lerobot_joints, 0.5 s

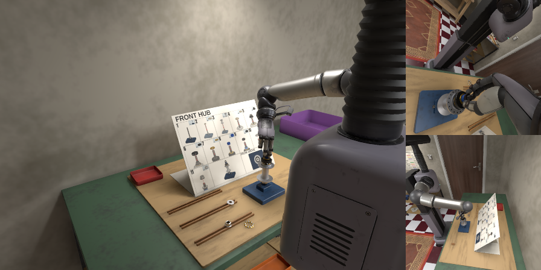R joints 134 67 26 81 -40 -93 -127, 396 -357 171, 1 0 -100, -56 83 -1, 10, tips 11 27 105, 19 51 106, 4 49 104, -8 36 47. Torso joints 841. Base. Camera -14 343 549, 67 -65 -37, -70 -72 -1
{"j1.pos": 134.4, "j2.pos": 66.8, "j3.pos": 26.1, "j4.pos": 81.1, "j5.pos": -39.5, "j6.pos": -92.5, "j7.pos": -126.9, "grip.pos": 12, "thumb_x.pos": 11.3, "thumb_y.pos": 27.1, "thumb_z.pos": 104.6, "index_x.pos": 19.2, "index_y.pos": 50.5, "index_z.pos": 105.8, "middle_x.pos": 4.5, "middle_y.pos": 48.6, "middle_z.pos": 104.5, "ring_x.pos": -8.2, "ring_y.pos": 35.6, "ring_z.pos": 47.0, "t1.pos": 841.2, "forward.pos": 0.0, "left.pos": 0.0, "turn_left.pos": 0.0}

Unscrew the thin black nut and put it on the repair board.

{"j1.pos": 128.0, "j2.pos": 55.8, "j3.pos": 30.2, "j4.pos": 84.1, "j5.pos": -55.9, "j6.pos": -103.2, "j7.pos": -166.2, "grip.pos": 0, "thumb_x.pos": 15.2, "thumb_y.pos": 39.8, "thumb_z.pos": 100.9, "index_x.pos": 17.9, "index_y.pos": 40.9, "index_z.pos": 102.5, "middle_x.pos": 4.8, "middle_y.pos": 43.2, "middle_z.pos": 101.8, "ring_x.pos": -8.2, "ring_y.pos": 35.7, "ring_z.pos": 47.0, "t1.pos": 841.5, "forward.pos": 0.1, "left.pos": -0.2, "turn_left.pos": 0.0}
